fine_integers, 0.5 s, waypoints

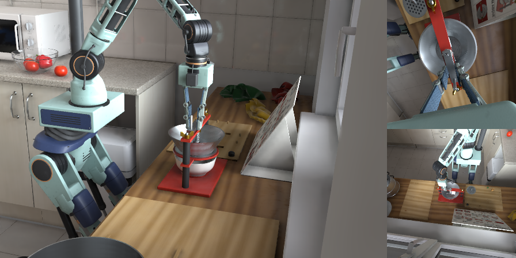R 474 -168 204, 0 1 -100, 100 -1 0, 21. Base. Camera 794 -1444 663, -23 91 -34, 97 26 3
47440,-16755,20396,-22292,-21987,-100,2104,0,0,0

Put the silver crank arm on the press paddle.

47436,-16766,20237,-22290,-21978,-144,3824,5,-13,0
